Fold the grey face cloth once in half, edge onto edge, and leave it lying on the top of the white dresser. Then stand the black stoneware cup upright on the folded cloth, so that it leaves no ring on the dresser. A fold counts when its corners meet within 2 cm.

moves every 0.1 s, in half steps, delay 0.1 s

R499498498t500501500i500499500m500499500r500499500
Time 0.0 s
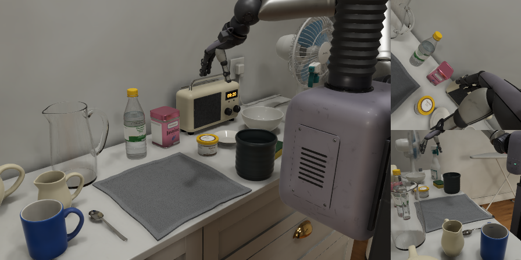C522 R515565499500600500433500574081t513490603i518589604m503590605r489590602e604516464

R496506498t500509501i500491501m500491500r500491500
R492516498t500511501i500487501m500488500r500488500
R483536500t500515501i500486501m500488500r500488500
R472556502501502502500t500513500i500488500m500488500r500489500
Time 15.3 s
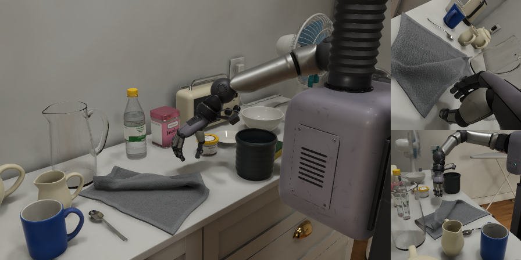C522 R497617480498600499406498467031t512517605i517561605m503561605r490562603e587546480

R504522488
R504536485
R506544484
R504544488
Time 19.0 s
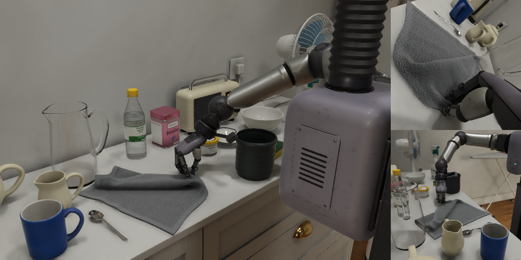C522 R496628476498600500406498467002t511527605i518540605m503541605r490538602e583551481

hold
Rm502490494
R499500498
R497494495502502499500
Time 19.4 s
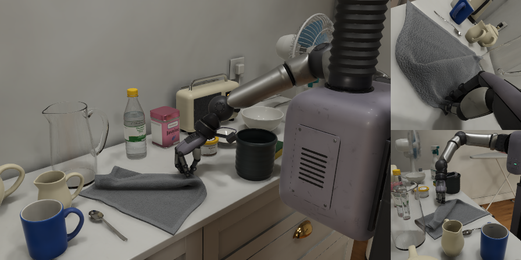C522 R496628476498600500406498467000t511529605i518541605m504541605r490538602e583551481

R496486491504504499500
R495468482511508498500
R493448471515512497500
R489430455523518494500
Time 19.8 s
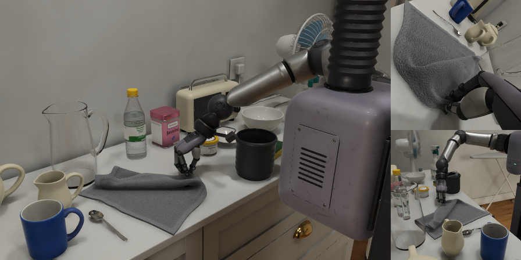C522 R495625475499600503405500470000t511529605i518541605m505541605r490538602e581543480

R484422441527522494500i497477487e429336430
R484424426532526490500e425352418
R481434414534528489500e430392422
R477448402537530490500e426428429
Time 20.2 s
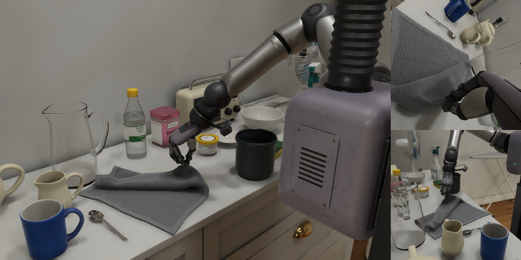C522 R493613465505598519402508482000t511529605i518540605m505541605r490538602e570520468

R470460395537530490500
R467476387534526489500
R466492383529524490500
R470510380527522489500
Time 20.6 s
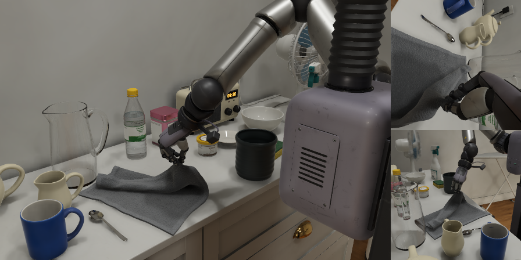C522 R488606449516592537401517500000t511529605i518540605m505541605r490538602e553512455

R472524384526520492500
R478542392524518493500e391530400
R483558403521516495500e401554422
R489566420517512496500e417574452
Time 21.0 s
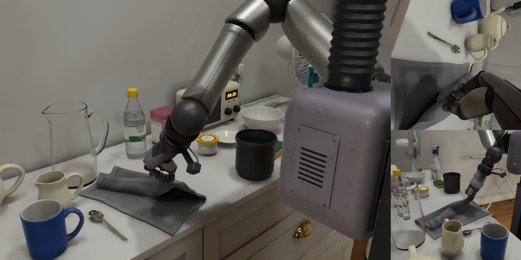C522 R484611431525584548403521514000t510529605i518540605m505541605r490538602e535516439

R495564438511508498500e435578476
R497554456507504500500e453570491
R498540472504504499500e468554500
R498526482e481536501
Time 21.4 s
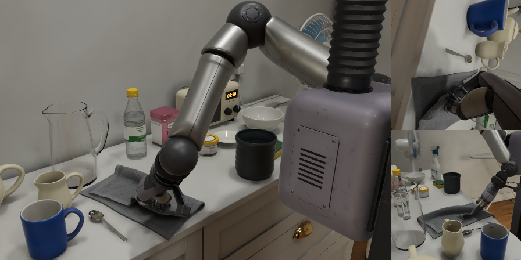C522 R482621421529581552404521520000t510529605i518540605m505541605r490538602e525527436

Re491520501
hold
hold
hold
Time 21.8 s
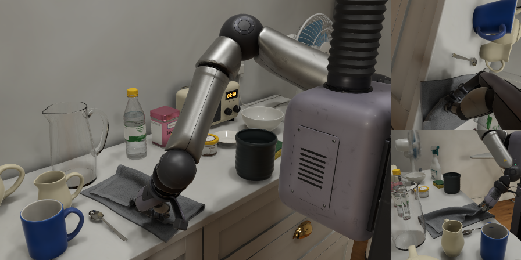C522 R482623419529580552405521521000t510529605i518540605m505541605r490538602e524530436

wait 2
R503500501
hold
R501500502
hold
R500500500
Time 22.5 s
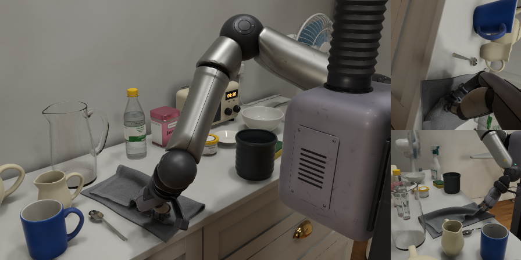C522 R482623420529580552405521521000t510529605i518540605m505541605r490538602e524530436

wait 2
R499496496e499506506
R497492492e500508510
R494492487e497514509
R492494481e493520504
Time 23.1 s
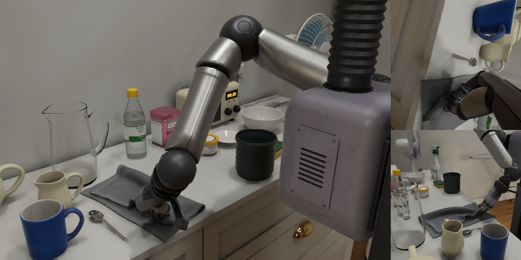C522 R482623419529580552405521521000t510529605i518540605m505541605r490538602e524531437

R490500482e492522503
R492504484e492524503
Re495518503
hold
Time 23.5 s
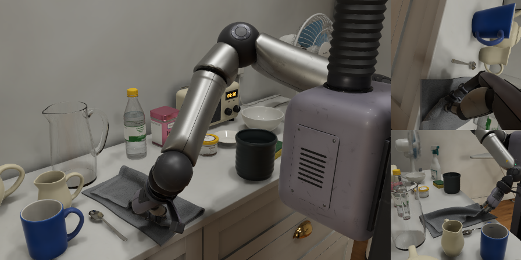C522 R481623416529580552405521521000t510529605i518540605m505541605r490538602e523535438

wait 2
Rt507539478r500501500
Rt505527488i498490495m498498498r499508502
Rt503500499i500513502m499515501r498520502
Rt502480500i500529502m499526501r498532501
